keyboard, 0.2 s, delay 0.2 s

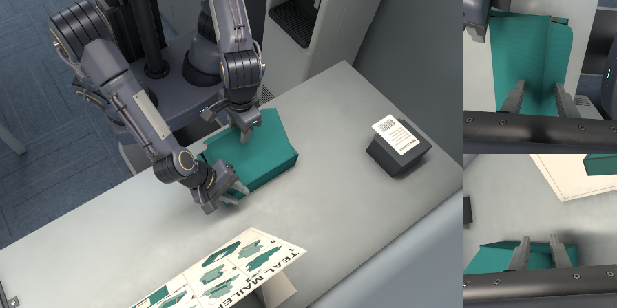R 26 853 349, 64 77 1, -68 57 -45, 30. L 24 769 490, 1 100 -1, -55 1 83, 44. Base. Camera 1689, 1 88 48, 100 -1 0

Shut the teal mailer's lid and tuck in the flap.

L> d2 f5 s1 x1
